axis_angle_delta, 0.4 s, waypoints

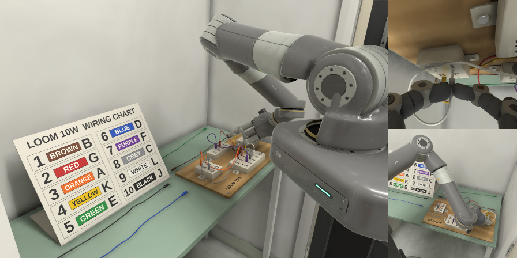R -96 -618 67, 18 -71 -68, 97 26 -2, 1, tips 0 -14 158, 30 95 176, 0 10 161, -30 94 176. Base. Camera 464 377 562, -27 -88 -38, -96 29 1

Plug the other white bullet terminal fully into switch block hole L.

position: 0.2 -0.1 -0.4; rotation: 0.21 -0.98 0.08 0.8; gripper: 0.0; thumb: 0.0 1.1 -0.7; index: 0.0 0.0 0.0; middle: 0.0 -1.9 -1.2; ring: 0.0 0.1 0.0
base: 0.0 0.0 0.0
